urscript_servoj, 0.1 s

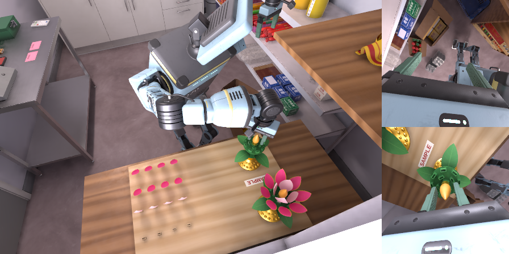R joints 148 17 -108 80 -61 88 129, 542 -77 191, 0 0 -100, -95 -32 0, 40. L joints 64 130 10 124 148 -107 33, 213 362 341, 0 0 -100, 0 -100 0, 110. Torso joints 393. Base. Camera 737 -523 890, -49 34 -81, 65 76 -7
servoj([2.5756, 0.2957, -1.8851, 1.3883, -1.0588, 1.5306, 2.2519]) # right
rq_move(163) # right
servoj([1.1134, 2.2610, 0.1792, 2.1587, 2.5807, -1.8619, 0.5769]) # left
rq_move(0) # left
set_torso([0.393])
set_base([0.000, 0.000, 0.0000])

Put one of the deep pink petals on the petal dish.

servoj([2.5880, 0.2914, -1.8761, 1.3708, -1.0488, 1.5518, 2.2440]) # right
servoj([1.1143, 2.2604, 0.1787, 2.1590, 2.5806, -1.8622, 0.5770]) # left
